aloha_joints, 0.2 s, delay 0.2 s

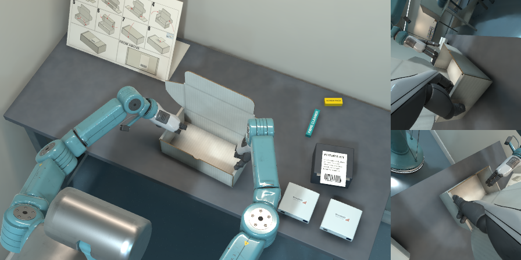R joints 100 9 -90 41 91 -75 -70, 678 -136 902, 29 -46 -84, -5 87 -49, 0, tips 64 96 80, 23 81 105, 5 83 111. L joints 67 27 -42 68 74 -67 -72, 668 173 850, 40 4 -91, -10 100 0, 10, tips 14 -32 124, 21 -56 125, 4 -57 125. Torso joints 232. Base. Camera -143 -414 2454, 44 28 -85, 51 -86 -1
[1.168, 0.468, -0.734, 1.184, 1.283, -1.162, -1.253, 0.10, 0.014, -0.032, 0.124, 0.021, -0.056, 0.125, 0.004, -0.057, 0.125, 1.752, 0.156, -1.577, 0.721, 1.594, -1.302, -1.217, 0.00, 0.064, 0.096, 0.080, 0.023, 0.081, 0.105, 0.005, 0.083, 0.111, 0.232, 0.000, 0.000, 0.000]

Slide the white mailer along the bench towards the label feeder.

[1.168, 0.468, -0.734, 1.182, 1.283, -1.161, -1.254, 0.30, 0.015, -0.024, 0.124, 0.021, -0.067, 0.125, 0.004, -0.067, 0.125, 1.750, 0.149, -1.582, 0.712, 1.590, -1.302, -1.218, 0.00, 0.065, 0.096, 0.079, 0.023, 0.081, 0.105, 0.005, 0.086, 0.112, 0.231, 0.000, 0.000, 0.000]
